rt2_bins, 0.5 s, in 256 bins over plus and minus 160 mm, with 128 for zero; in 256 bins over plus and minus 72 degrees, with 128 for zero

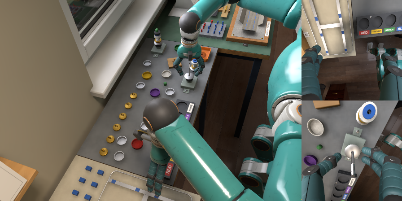R 474 10 72, 0 0 -100, -86 -50 0, 44, tips 0 -31 145, 12 30 147, -12 29 147. L 331 460 175, 0 0 -100, 0 -100 0, 126, tips 0 75 145, 12 -74 147, -12 -74 147. Base. Camera 154 717 834, 39 -51 -77, -86 -50 -11

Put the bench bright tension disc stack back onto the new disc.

0 129 126 175 128 128 128 169 128 129 128 128 127 128 128 127 128 128 128 128 128 128 128 0 128 128 128 128 128 128 128 128 128 128 128 128
